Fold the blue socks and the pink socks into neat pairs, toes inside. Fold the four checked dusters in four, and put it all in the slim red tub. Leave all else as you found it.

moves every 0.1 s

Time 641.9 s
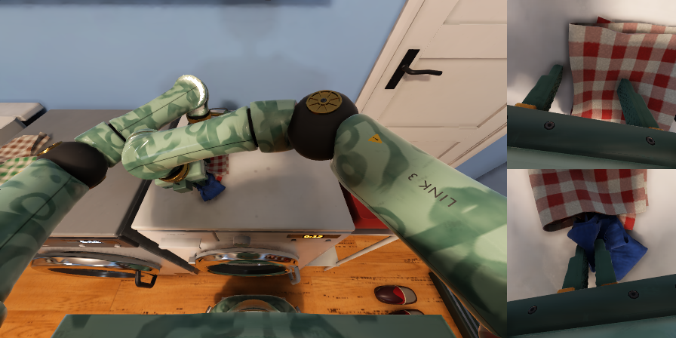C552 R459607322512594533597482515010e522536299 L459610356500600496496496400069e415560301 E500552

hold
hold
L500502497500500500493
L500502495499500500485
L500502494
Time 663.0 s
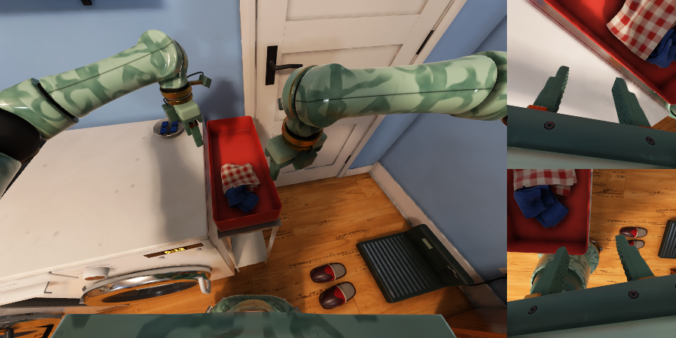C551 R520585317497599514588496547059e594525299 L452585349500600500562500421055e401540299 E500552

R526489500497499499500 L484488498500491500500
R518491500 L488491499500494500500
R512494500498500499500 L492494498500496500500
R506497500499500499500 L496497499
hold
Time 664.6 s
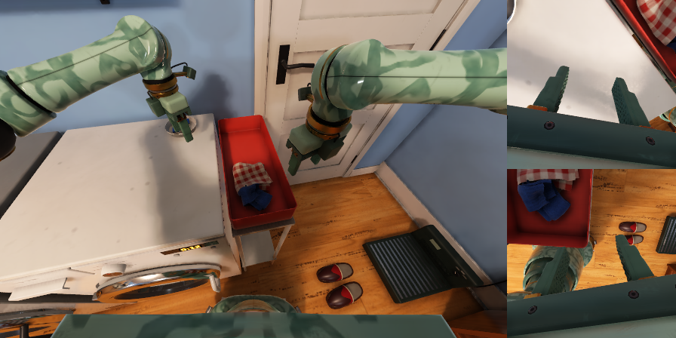C552 R529581317498599510588497548059e600523294 L446581348500600500570500428055e397537296 E500552

B496534504
B495538505
B494542505
B494545506
B493548506
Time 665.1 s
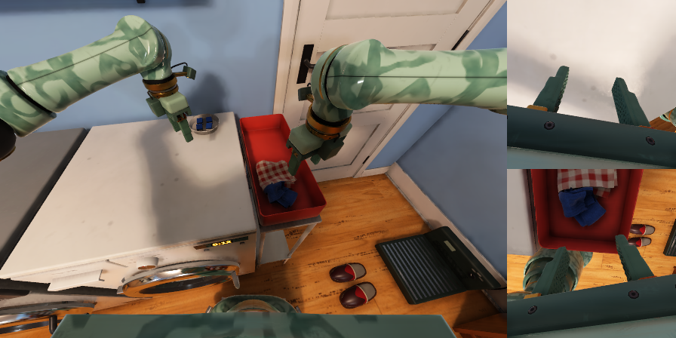C551 R529581317498599510588497548059e601523294 L446581348500600500570500428055e397537296 E500552

B493551507
B493552507
B493555507
B492558507
B492559507
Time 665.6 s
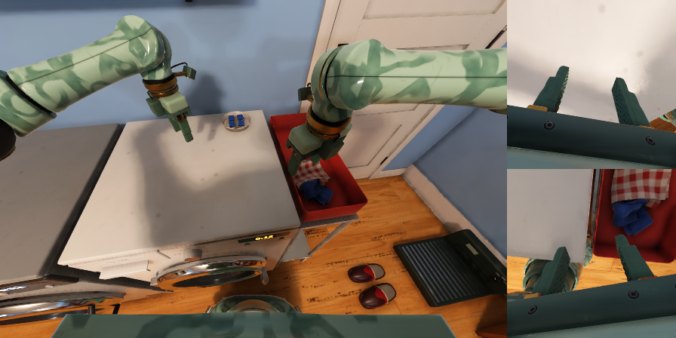C552 R529581317498599510588497548059e597523294 L446581348500600500570500428055e393537296 E500552

B491560508
B491561508
B491562508
B492563508
B492564508
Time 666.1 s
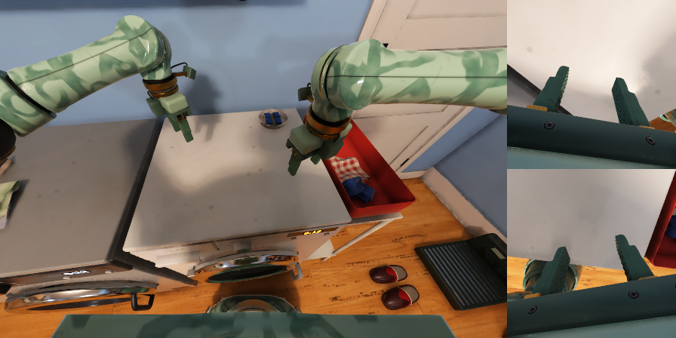C551 R529581317498599510588497548059e601523294 L446581348500600500570500428055e397537296 E500552

B491564508
B491563508
B491562508
B492562507
B492561507
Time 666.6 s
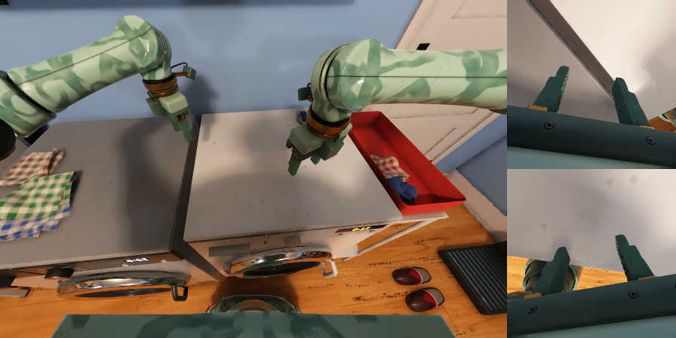C552 R529581317498599510588497548059e600523294 L446581348500600500570500428055e397537296 E500552

B492559508
B491558508
B492556507
B493554507
B493551506
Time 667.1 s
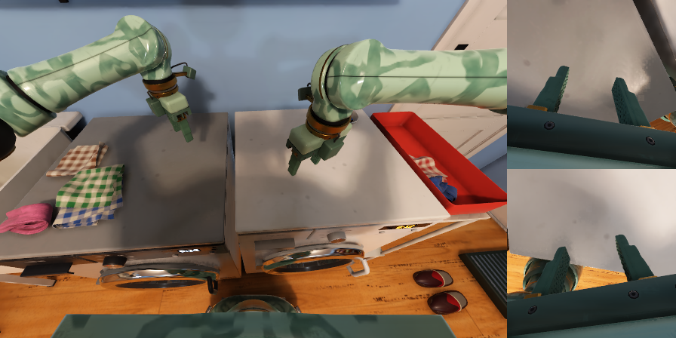C551 R529581317498599510588497548059e601523294 L447581348501600500570500428055e397537297 E500552

B493549506
B494546506
B494542506
B495539505
B495535504
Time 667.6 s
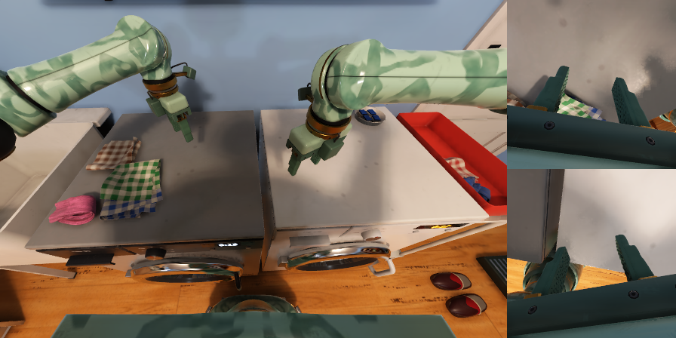C552 R529581317498599510588497548059e601523294 L447581348501600500570500428055e397537296 E500552

B496532504
B496528504
B497524503
B497519502
B498516502
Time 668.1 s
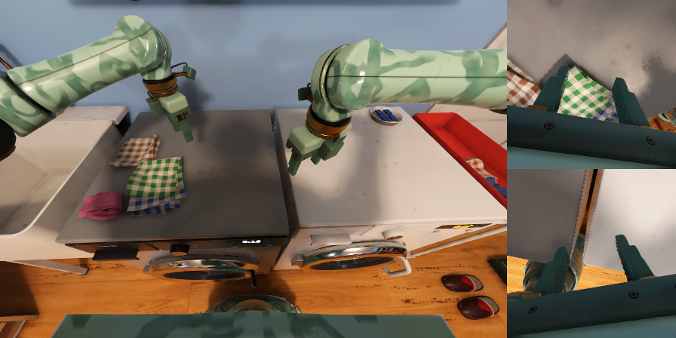C552 R529581317498599510588497548059e601523294 L447581348501600500570500428055e397537296 E500552

B499512501
B499507501
hold
hold
hold
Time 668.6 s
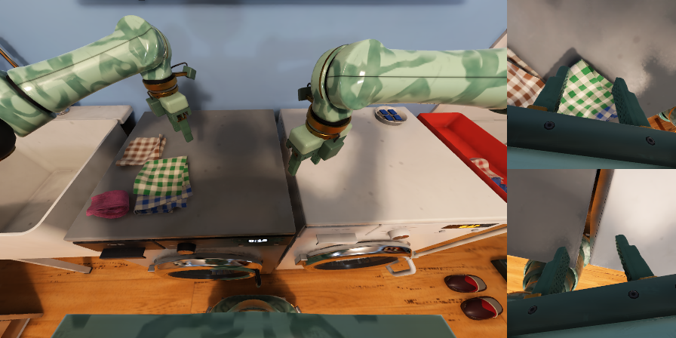C552 R529581317498599510588497548059e601523294 L447581348501600500570500428055e397537296 E500552

hold
hold
hold
hold
L495500497500496500500
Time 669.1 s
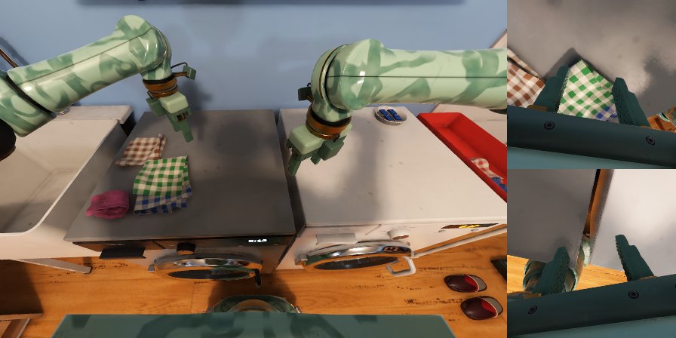C552 R529581317498599510588497548059e601523294 L446581348500600500570500429055e397537296 E500552

L488501494500491500504
L482502490499486499500
L479503488499483499507
L477503488499482499500
L476502488499481499503
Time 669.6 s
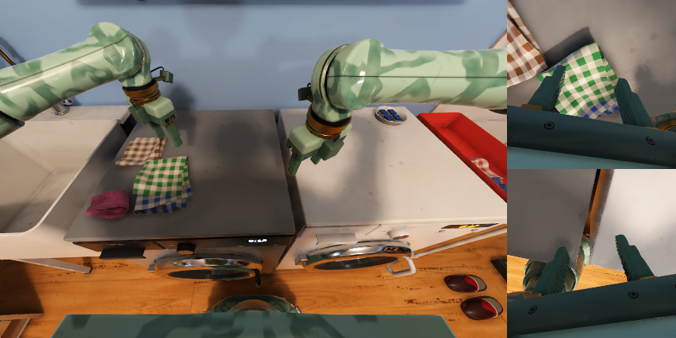C552 R529581317498599510588497548059e601523294 L437583344502600500585499448062e388537290 E500552

L476502488499481499500
L476503488499481499503
L477503488499482499500
L477503488499482499504
L477503488499482499500
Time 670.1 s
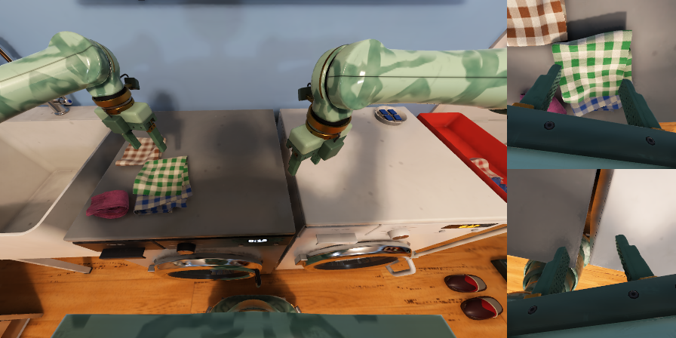C552 R529581317498599510588497548059e601523294 L425584337504600500598496480072e378536280 E500552

L477503488499482499500
L479502489499483499500
L483501491500486500500
L488501494500490500500
L492501496500494499503
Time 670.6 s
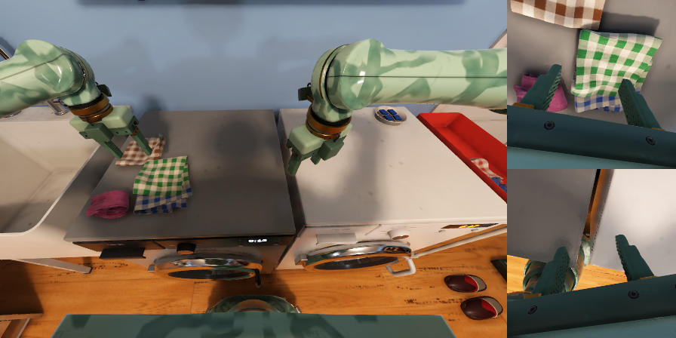C552 R529581317498599510588497548059e601523294 L414586332506600501599494509072e372536272 E500552

L496500497499497500500
hold
L500499500500500500500
L500500500
hold
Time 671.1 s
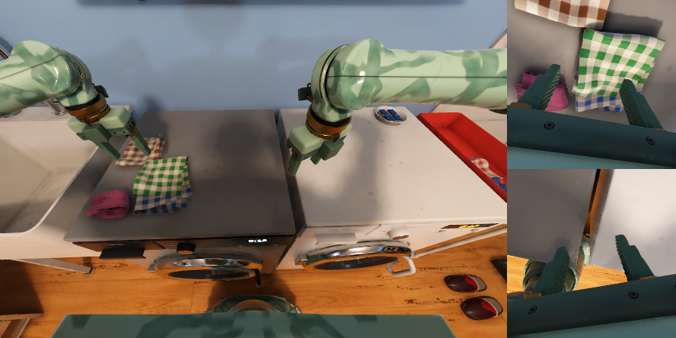C552 R529581317498599510588497548059e601523294 L414586332506600500599494511075e372536271 E500552

hold
hold
L502506495
L504513489500499500500
L506520483
L507525481500499500500
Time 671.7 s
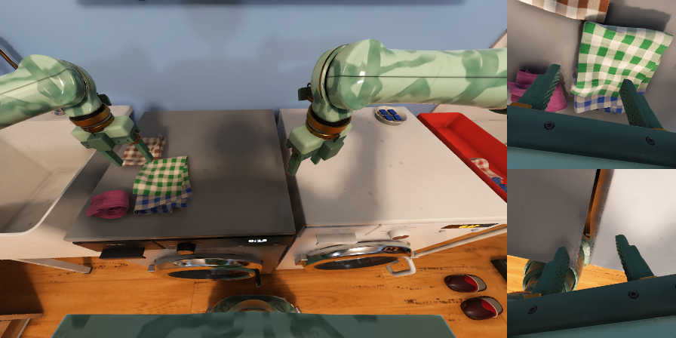C552 R529581317498599510588497548059e601523294 L415590329506600501599494511075e370538269 E500552

L507526483500499500500
L505524487500499500500
L503521493
L501519497
L500517499
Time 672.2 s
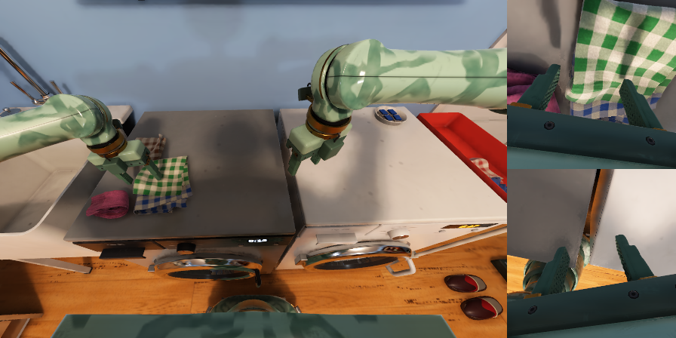C552 R529581317498599510588497548059e601523294 L417604323506600501599494512075e369543266 E500552

L500515500
L500510500
L500506500
L500504499
L500503499
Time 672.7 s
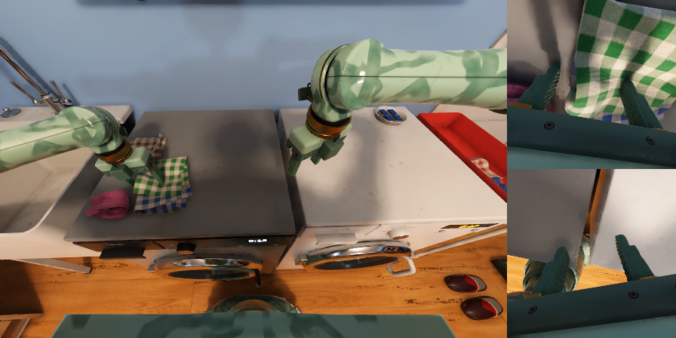C552 R529581317498599510588497548059e601523294 L417609323506600501599494512075e369545267 E500552

hold
L500502500
hold
hold
hold
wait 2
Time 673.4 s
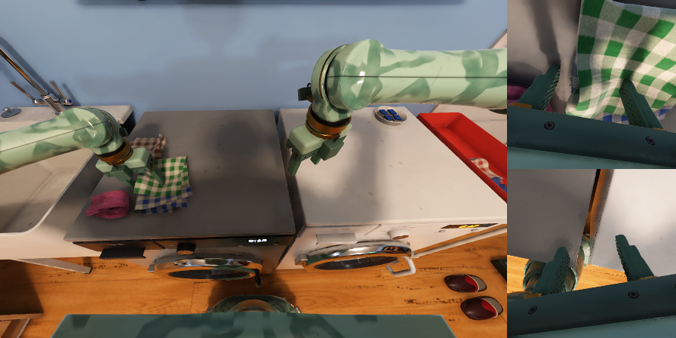C551 R529581317498599510588497548059e601523294 L417609323506600501599494512075e369545266 E500552

L502501499500500500491
L505501500500500499482
L505501500
L505501500500500499491
L506501500
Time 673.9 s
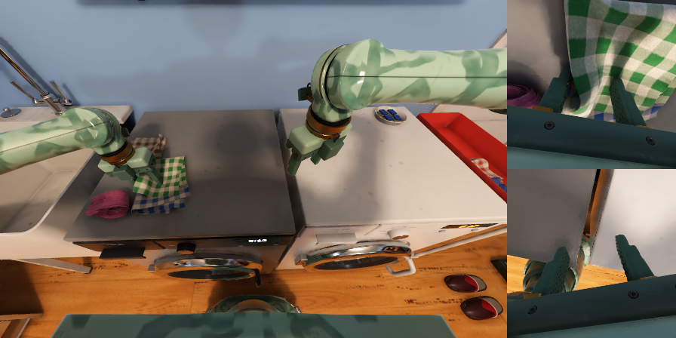C551 R529581317498599510588497548059e601523294 L419609323508600501599492512048e370545267 E500552

L505501500500500499492
L505501500500500499500
L505501500500500499492
L506501500500500498500
L505501500500500497491
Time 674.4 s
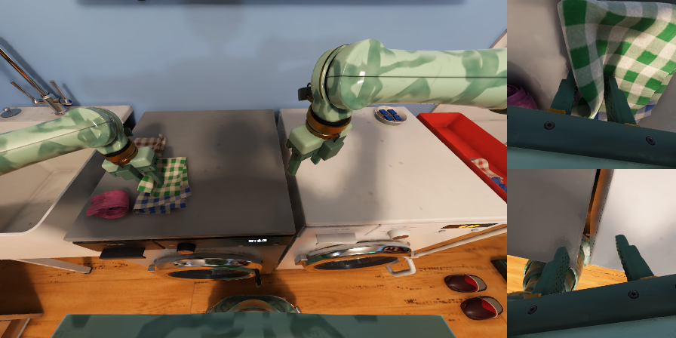C551 R529581317498599510588497548059e601523294 L422609324511599501599489512033e370545268 E500552

L505501500500500497500
L504501500501500497500
hold
hold
hold
hold
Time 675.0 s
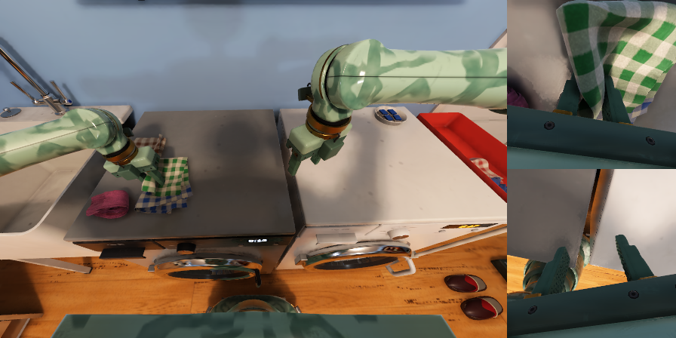C551 R529581317498599510588497548059e601523294 L424609324515599502598485512024e370546267 E500552

L501501499500500500490
L502501500500500499490
L503501500500500499492
L503501500500500499492
L503501500500500499494
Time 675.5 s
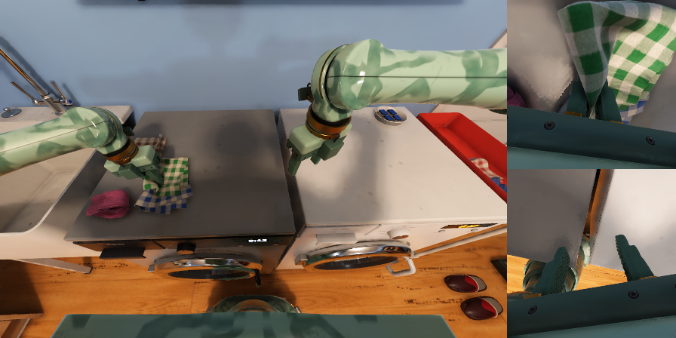C551 R529581317498599510588497548059e601523295 L425609324516599502598483512011e370546268 E500552

L502504500500500500495
L502504500500500500495
L501504500500500500495
hold
hold
L501501500
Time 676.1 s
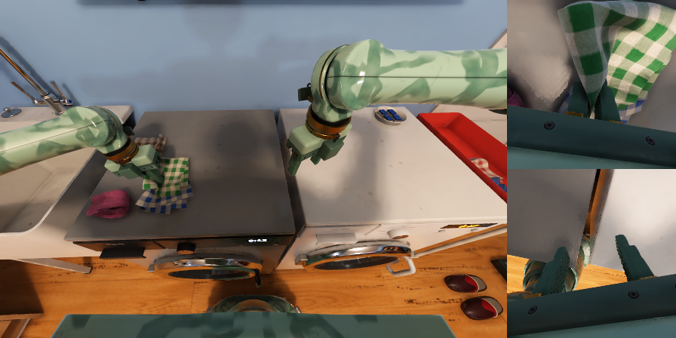C551 R529581317498599510588497548059e601523295 L425608324517598502598483512009e370546268 E500552

L502497500
L504491500
L504486499
L505483499
L505483500500500499500
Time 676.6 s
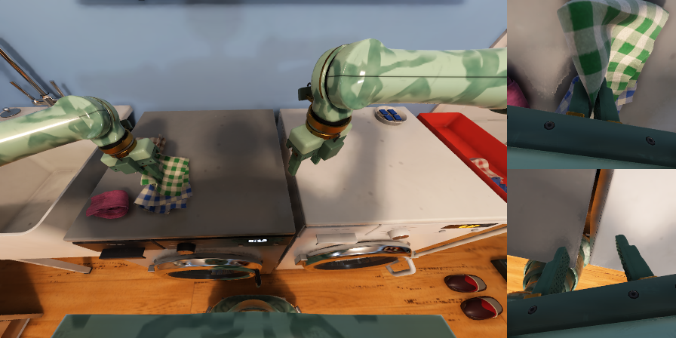C552 R529581317498599510588497548059e601523294 L427603324517599503598483512007e370544268 E500552

L506483500500500497500
L506483500500500496500
L505485500500500496500
L505488500500500496500
L504491500500500497500
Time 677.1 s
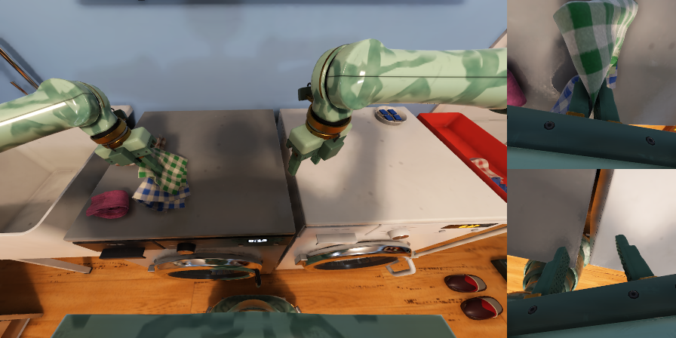C552 R529581317498599510588497548059e601523294 L430594324523597503596477512007e370542268 E500552

L502494500501500498500
L501497499
L500499499500500499500
hold
hold
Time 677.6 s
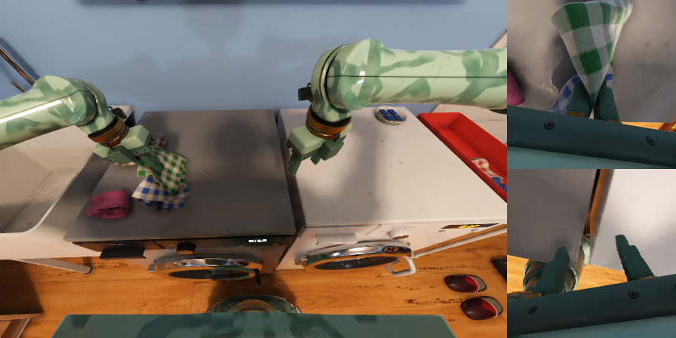C552 R529581317498599510588497548059e601523294 L431593324525597503596475512007e370541268 E500552

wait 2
L503495499
L505491499
L507486500
L508483500
L510482500
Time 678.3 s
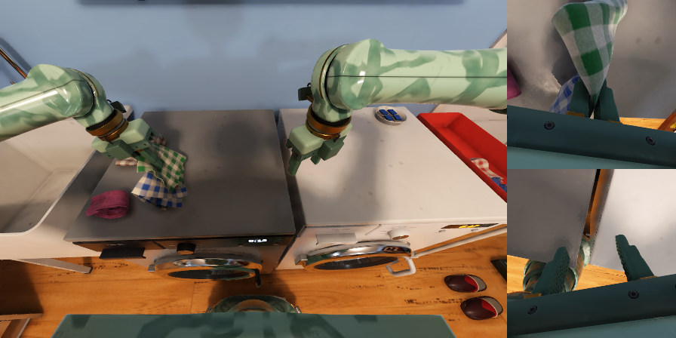C552 R529581317498599510588497548059e601523294 L433588324524597503596475512007e371540269 E500552

L511483500
L511484500500500499500
L512484500500500498500
L513485499500500497500
L513485500500500497500
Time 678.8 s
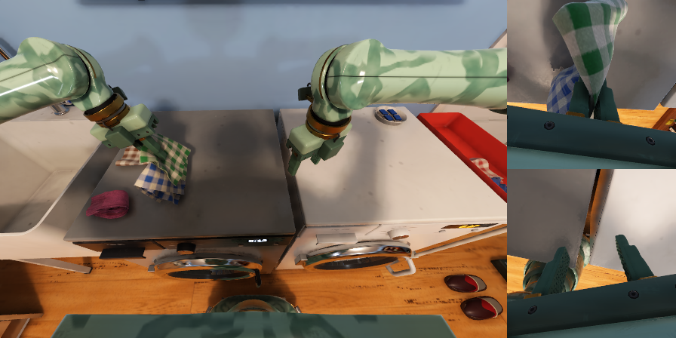C552 R529581317498599510588497548059e601523294 L439581324526597503596474512007e373536273 E500552

L511487500
L509489500500500498500
L507491499
L505494499
hold
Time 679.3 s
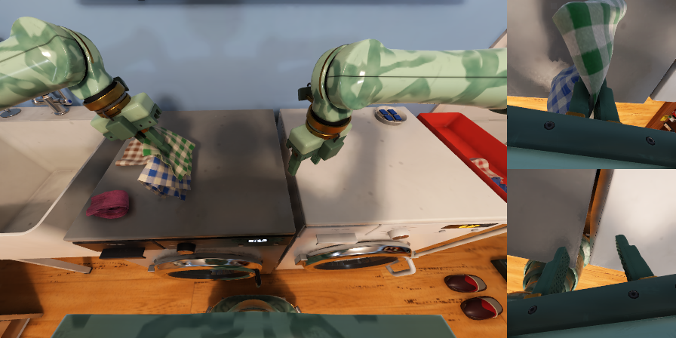C552 R529581317498599510588497548059e601523294 L444575324529596503595471512007e374535275 E500552

L501499500
hold
hold
hold
hold
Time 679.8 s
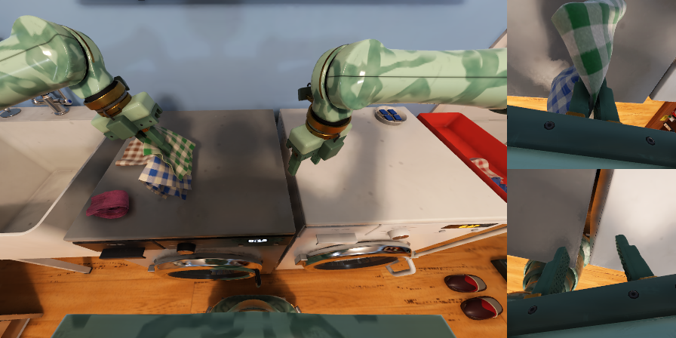C552 R529581317498599510588497548059e601523294 L444575324529596503595471512007e375534275 E500552

hold
hold
hold
B500498500
B500493500
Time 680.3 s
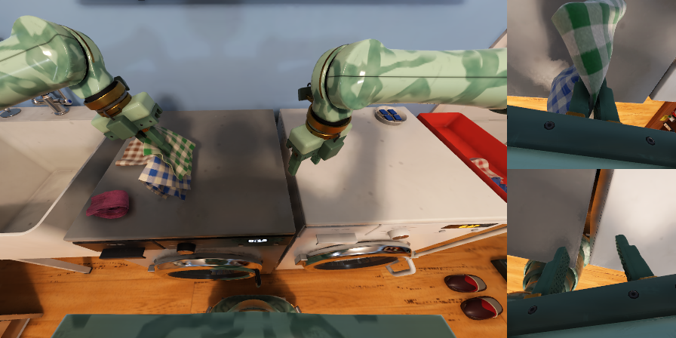C552 R529581317498599510588497548059e601523294 L444575324529596503595471512007e375534275 E500552

B500486500
B500479500
B501473500
B501467500
B500462500
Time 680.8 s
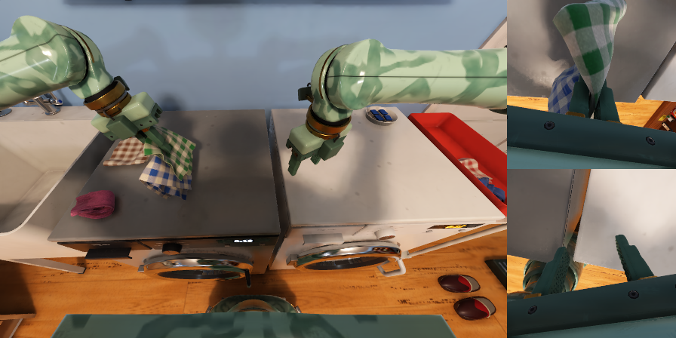C552 R529581317498599510588497548059e601523294 L444575324529596503595471512007e375534275 E500552

B500456500
B501451500
B501447500
B501443500
B501440500
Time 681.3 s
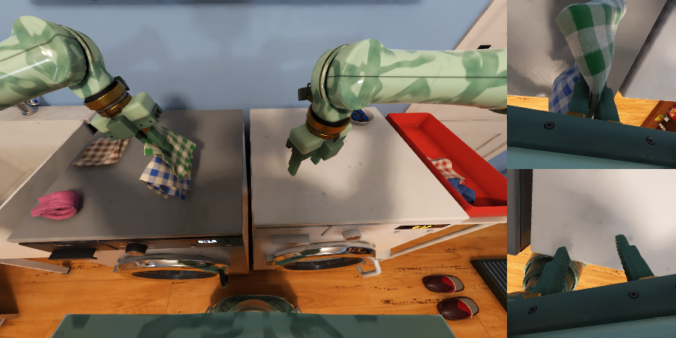C552 R529581317498599510588497548059e601523294 L444575324529596503595471512007e374534275 E500552

B501436500
B501434500
B501432500
B501431500
B501431500
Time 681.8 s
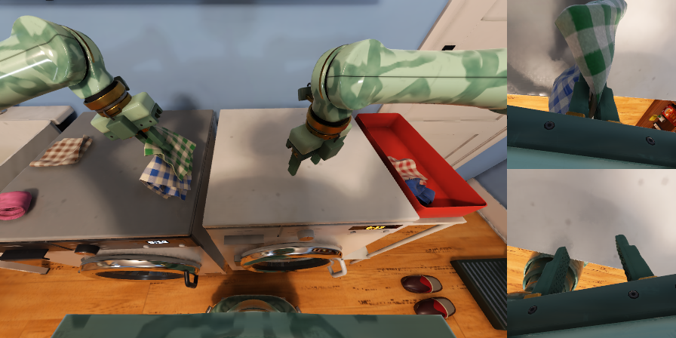C552 R529581317498599510588497548059e601523294 L444575324529596503595471512007e374534275 E500552

B501431500
B501432500
B501433500
B501435500
B500438500
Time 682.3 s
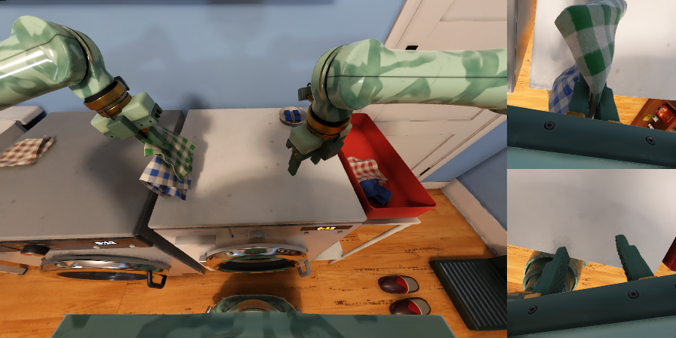C552 R529581317498599510588497548059e604523294 L444575324529596503595471512007e378534275 E500552

B500441500
L499499499501500499500 B501444500
B501449500
L499500500 B501453499
B501458500
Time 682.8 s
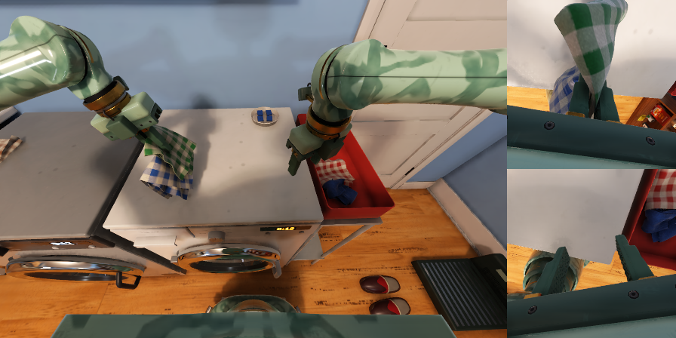C552 R529581317498599510588497548059e601523294 L444575324529595504595470512007e374535275 E500552

B500464500
B500469500
B500475500
B501482500
B500488500
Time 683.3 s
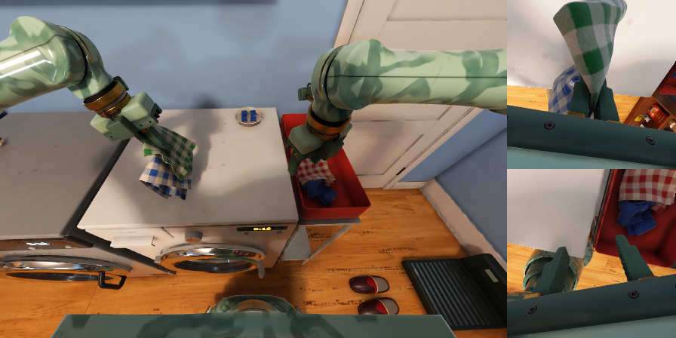C551 R529581317498599510588497548059e600523294 L444575324529596504595470512007e374535275 E500552

B500494500
B502494495
B505485484
B509472470
B513460458
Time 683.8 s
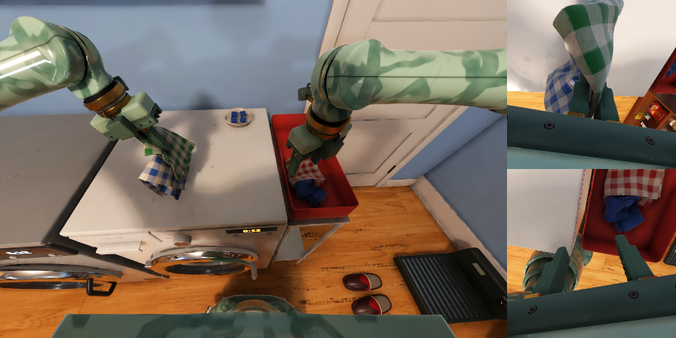C551 R530581317499599510588496548059e602523295 L444575324530595504595470512007e376535275 E500552

B516450448
B517443441
B517440438
B518440437
B517442439
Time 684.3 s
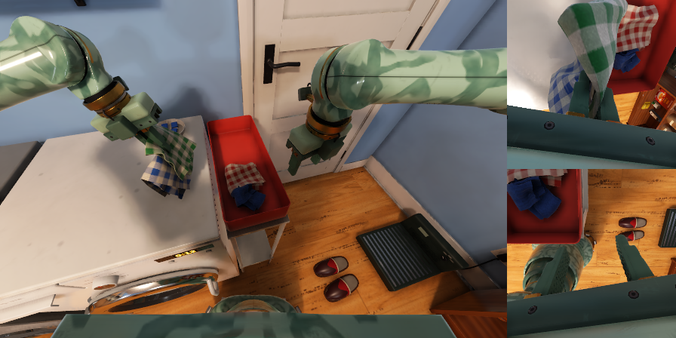C552 R529581317498599510588497548059e601523294 L444575324529595504595470512007e374535275 E500552

B516447444
B513456454
B511466465
B507479478
B503492491
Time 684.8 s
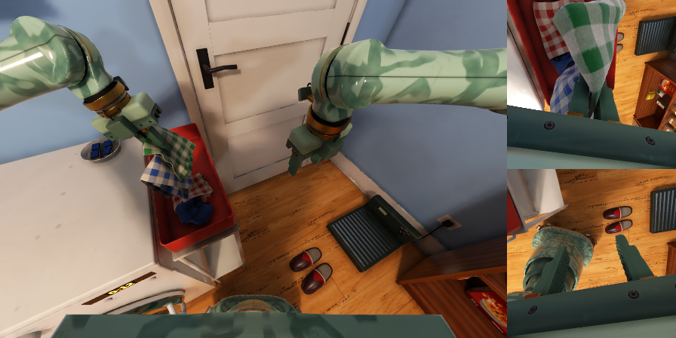C552 R529581317497599510588498548059e600523294 L444575324529596504595471512007e373535275 E500552

hold
hold
hold
hold
hold
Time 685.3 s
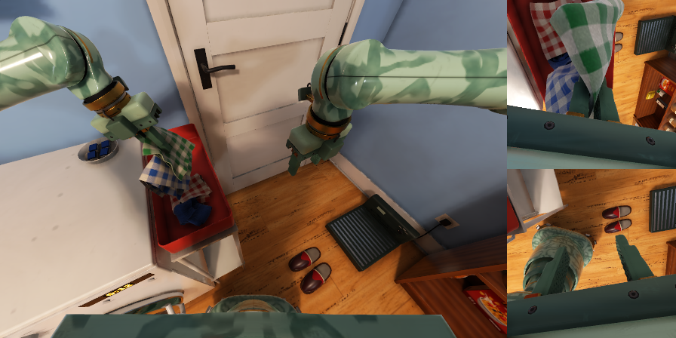C552 R529581317498599510588497548059e601523294 L444575324530595504595470512007e374535275 E500552

hold
hold
hold
hold
hold
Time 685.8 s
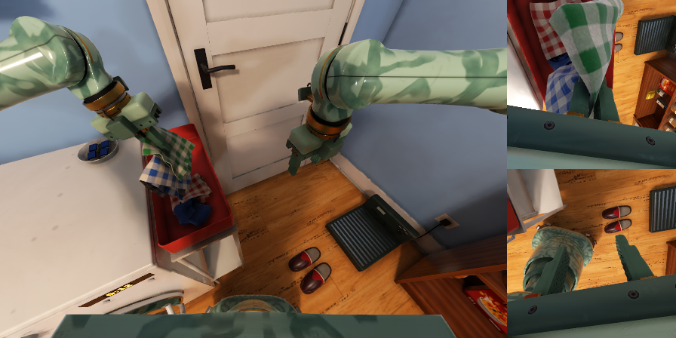C552 R529581317498599510588497548059e601523294 L444575324530595504595470512007e374535275 E500552

hold
hold
hold
hold
hold
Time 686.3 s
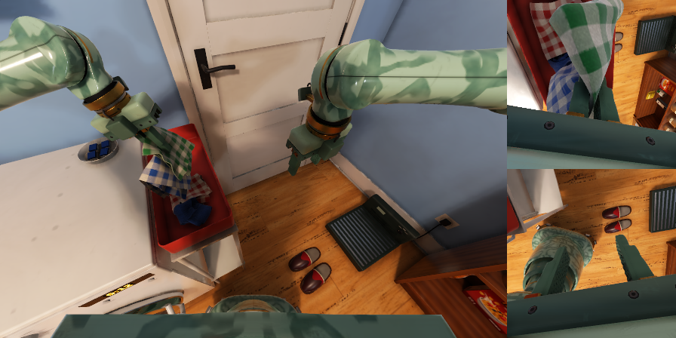C552 R529581317498599510588497548059e601523294 L444575324530595504595470512007e374535275 E500552

hold
hold
hold
hold
hold
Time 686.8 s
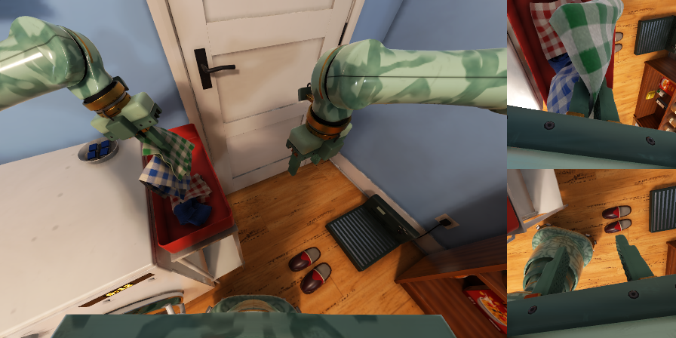C552 R529581317498599510588497548059e601523294 L444575324530595504595470512007e374535275 E500552

hold
hold
hold
hold
hold
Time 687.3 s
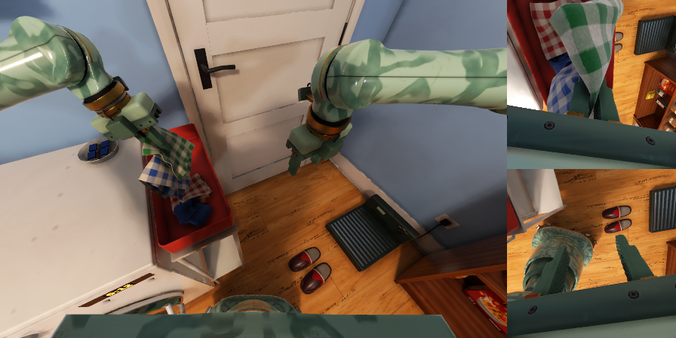C552 R529581317498599510588497548059e601523294 L444575324530595504595470512007e374535275 E500552

hold
hold
hold
hold
hold
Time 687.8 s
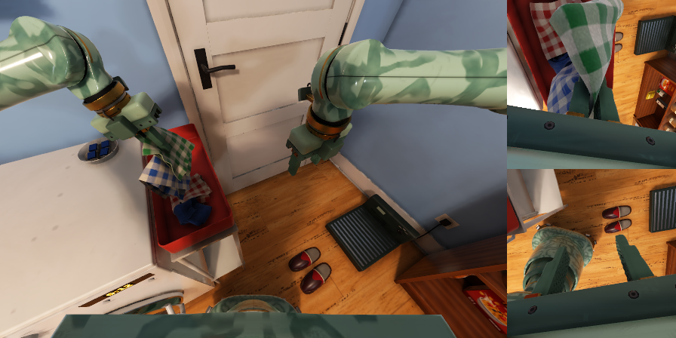C552 R529581317498599510588497548059e601523294 L444575324530595504595470512007e374535275 E500552

hold
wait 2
L502500506501498500500
L504500514502496499500
L506501521502495499500
L508501526503493498500
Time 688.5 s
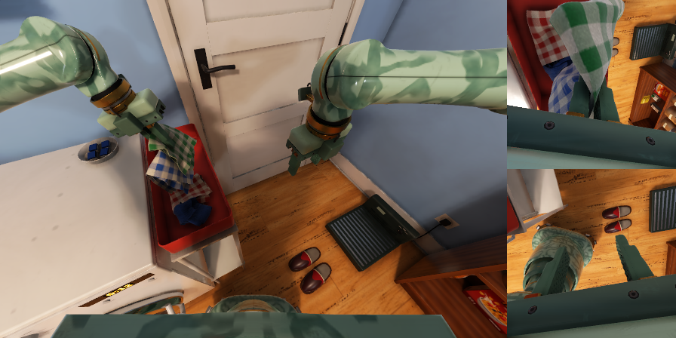C552 R529581317498599510588497548059e601523294 L445575330530595507594469517007e376535278 E500552

L509501529503492498500
L508501529504492498500
L508501529504492498500
L509501529504492498500
L509501529504492499500
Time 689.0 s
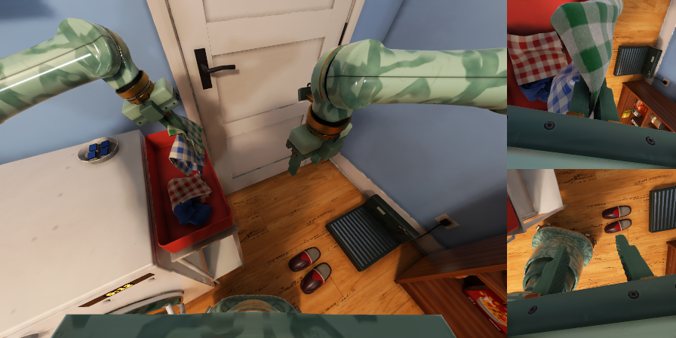C552 R529581317498599510588497548059e601523294 L449576344532594516590465527007e383536285 E500552

L509501529504492498500
L508501529504492498500
L508501529504492498500
L508501530504492498500
L508502529504492498500
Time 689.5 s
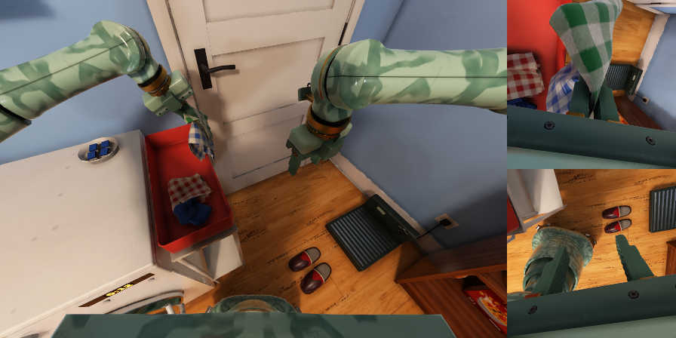C552 R529581317498599510588497548059e601523294 L454577359531592526584461538007e391538292 E500552

L506510522503494498500
L504518516502496499500
L502525511502498499500
L501528508502500498500
L500530506
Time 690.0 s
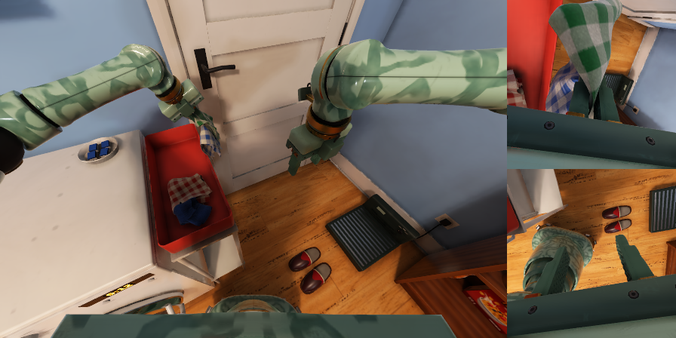C552 R529581317498599510588497548059e601523294 L456588370532590531580457542007e395544295 E500552

L498528505501500499500
L490524500
L481519495499499500500
L478515493
L481512494498500501500
